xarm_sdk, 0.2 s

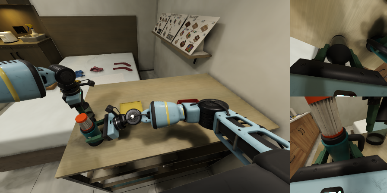R 450 172 57, -1 96 -27, 100 1 -1, 61. L 593 229 68, 0 0 -100, -98 -22 0, 61. Base. Camera 192 -18 467, 72 -16 -67, -22 -98 0
right.set_servo_cartesian([449.5, 171.6, 57.0, -178.1, -74.4, 88.7])
right.set_gripper_position(468)
left.set_servo_cartesian([593.0, 228.7, 68.0, 179.9, 0.3, -77.3])
left.set_gripper_position(471)
base.move(0.0, 0.0, 0.0)

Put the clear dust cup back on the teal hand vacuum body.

right.set_gripper_position(362)
left.set_servo_cartesian([593.0, 228.8, 67.9, 179.9, 0.3, -77.3])
left.set_gripper_position(369)
base.move(-0.2, 0.0, 0.0)
